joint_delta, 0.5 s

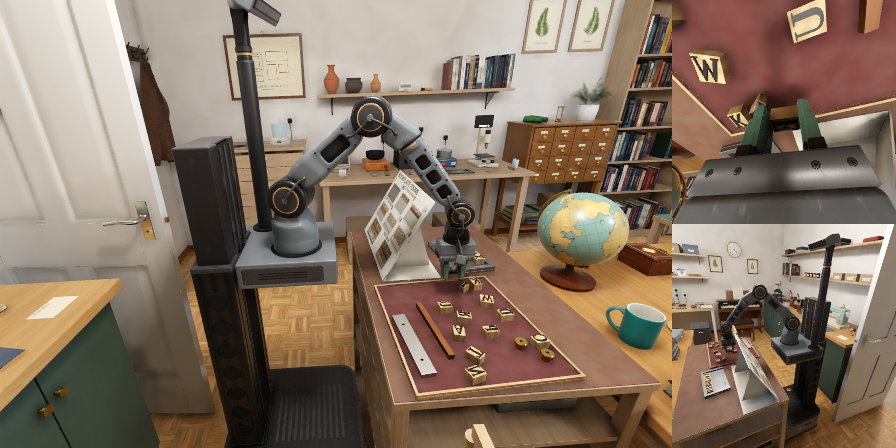R joints 14 41 102 0 37 80, 510 -117 81, 0 0 -100, -100 8 0, 33. Torso joints 578. Base. Camera 153 -907 574, 3 93 -38, 100 -5 -3

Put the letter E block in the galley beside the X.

R380645213503639544494 B500500500
